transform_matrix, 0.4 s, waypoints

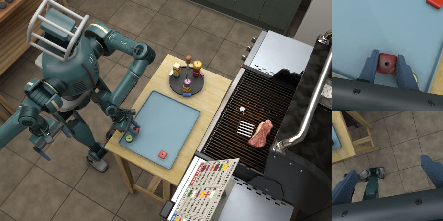R 303 -361 285, 29 -1 -96, 0 -100 1, 110. L 439 -39 39, 54 19 -82, 32 -95 0, 30. Base. Camera 943 -515 1453, -27 40 -87, 83 56 0
right matrix: 0.956 0.002 0.294 0.303 0.004 -1.000 -0.008 -0.361 0.294 0.009 -0.956 0.285; gripper: 0.110
left matrix: 0.777 0.324 0.540 0.439 0.265 -0.946 0.185 -0.039 0.571 -0.001 -0.821 0.039; gripper: 0.030
base: 0.000 0.000 0.000

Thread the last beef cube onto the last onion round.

left matrix: 0.732 0.451 0.511 0.447 0.370 -0.893 0.258 -0.001 0.572 0.000 -0.820 0.079; gripper: 0.025
